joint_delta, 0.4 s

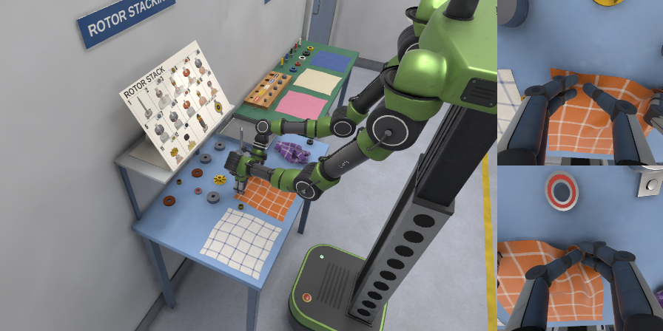R joints -9 20 58 41 -75 88, 564 -77 14, 0 0 -100, 0 -100 0, 0, tips 0 -4 141, 12 7 144, -12 7 143. L joints -11 22 57 40 -74 91, 574 58 23, 0 1 -100, 0 -100 -1, 6, tips 0 13 145, 12 -11 146, -12 -11 146. Torso joints 748. Base. Camera 136 958 1153, 30 -65 -70, -90 -43 2

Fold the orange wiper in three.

R500501494501503496500t500515492i500487495m500488495 L494501500495505505519t500509500i500491500m500491500 B500500500
